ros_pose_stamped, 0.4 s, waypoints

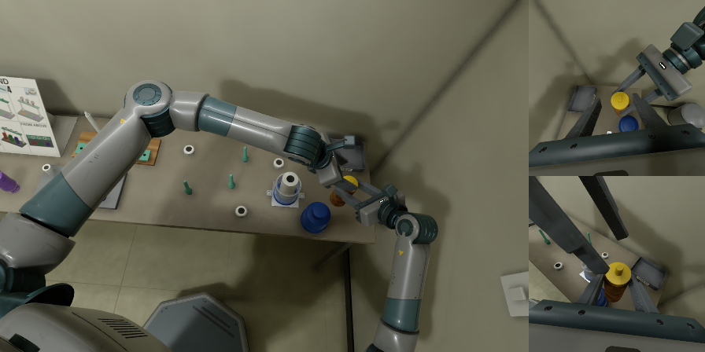R 737 -190 244, 39 66 -64, 86 -51 0, 54. L 727 -167 322, 44 -47 -76, -73 -68 0, 74. Base. Camera 256 -139 1076, 40 19 -90, 54 -84 6
right_pose: {position: {x: 0.7370, y: -0.1896, z: 0.2436}, orientation: {x: -0.785, y: -0.451, z: -0.369, w: 0.210}}
right_gripper: {position: 0.0543}
left_pose: {position: {x: 0.7269, y: -0.1670, z: 0.3219}, orientation: {x: 0.861, y: -0.375, z: 0.315, w: 0.138}}
left_gripper: {position: 0.0738}
base: {forward: 0.0000, left: 0.0000, turn_left: 0.000}

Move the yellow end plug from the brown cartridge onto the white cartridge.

right_pose: {position: {x: 0.7370, y: -0.1891, z: 0.2440}, orientation: {x: -0.785, y: -0.451, z: -0.369, w: 0.210}}
right_gripper: {position: 0.0443}
left_pose: {position: {x: 0.7283, y: -0.1733, z: 0.3233}, orientation: {x: 0.860, y: -0.376, z: 0.317, w: 0.138}}
base: {forward: 0.0001, left: 0.0000, turn_left: 0.000}
